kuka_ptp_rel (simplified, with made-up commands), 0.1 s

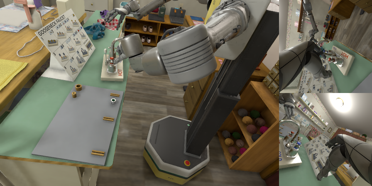R joints 58 66 -87 87 21 31 52, 698 -209 1032, 27 55 -79, 35 70 62, 104, tips 9 -10 133, 25 112 135, 6 113 135, -11 113 131. L joints 55 85 -91 130 -5 -4 31, 514 200 1029, 56 -16 -81, 3 98 -17, 32, tips 13 -18 134, 17 -84 136, 6 -47 80, -11 -43 72. Torso joints 815. Base. Camera 273 934 1479, 11 -75 -66, -96 -25 12

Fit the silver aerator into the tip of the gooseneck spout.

L: PTP_REL {A1 -8.77, A2 0.18, A3 7.89, A4 -1.39, A5 -2.81, A6 2.33, A7 -2.94}
L: GRIP(33.4)
L: SET_thumb({thumb_x 0.5, thumb_y 4.9, thumb_z 0.0})
L: SET_index({index_x 0.0, index_y -1.7, index_z 0.0})
